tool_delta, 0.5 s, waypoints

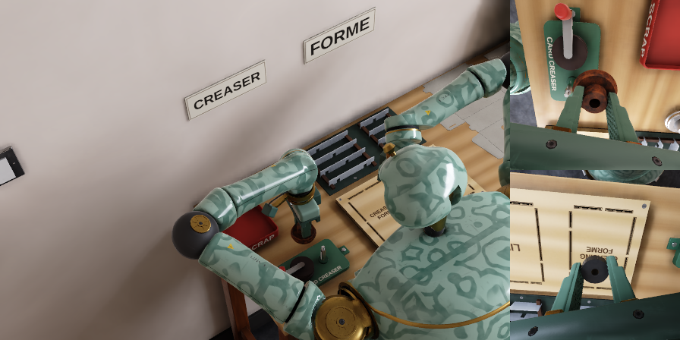R 238 1392 1090, 0 100 -1, -65 0 -76, 30. L 5 1388 991, 2 100 -1, -38 2 93, 29. Base. Camera 1513, -6 76 64, 100 8 0

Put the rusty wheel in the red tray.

R500500500500500500490 L585605531499500500471 B500500500
